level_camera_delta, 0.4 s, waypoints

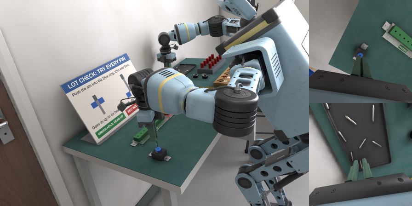R 2 539 1512, 0 100 1, 78 1 -62, 13. L -80 489 739, 1 100 0, 24 0 97, 3. Base. Camera 575, -7 44 90, 99 16 0

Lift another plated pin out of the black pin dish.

R493511492500500500500 L499518500500500500497 B499500500
